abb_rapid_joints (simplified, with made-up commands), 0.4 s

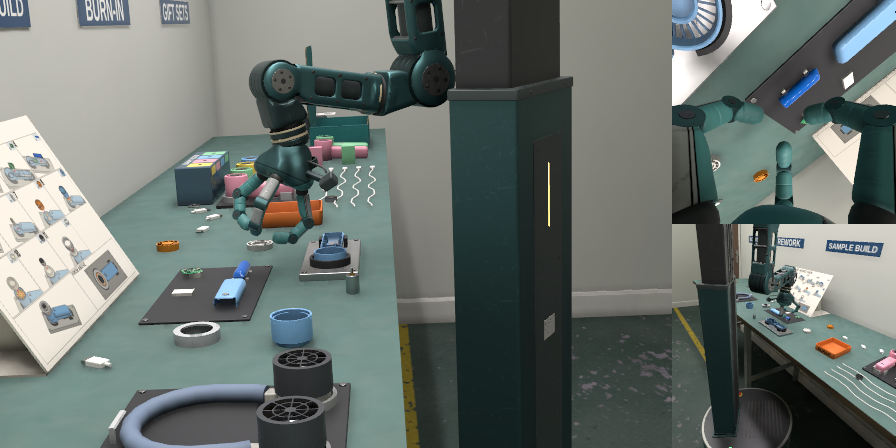R joints -59 -13 114 3 -112 5, 213 232 58, 25 41 -88, 53 71 48, 46, tips 0 -32 136, 27 15 137, -27 15 136. Torso joints 765. Base. Camera -669 1327 379, 54 -81 -21, -84 -55 -5
MoveAbsJ [-59.1,-13.3,114.2,3.3,-112.3,5.3], v10, fine, tool0;
g_MoveTo 45.6;
Set_thumb [0.0,-31.7,136.4];
Set_index [26.6,15.4,136.6];
Set_middle [-26.7,15.4,136.1];
Set_torso [765.2];
Set_base [0.0,0.0,0.0];

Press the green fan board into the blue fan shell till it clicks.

MoveAbsJ [-49.8,-8.7,109.1,21.3,-111.6,26.9], v200, fine, tool0;
g_MoveTo 45.5;
Set_thumb [0.0,-31.9,136.4];
Set_index [26.7,15.5,136.5];
Set_middle [-26.8,15.5,136.0];
Set_base [0.1,0.0,0.0];
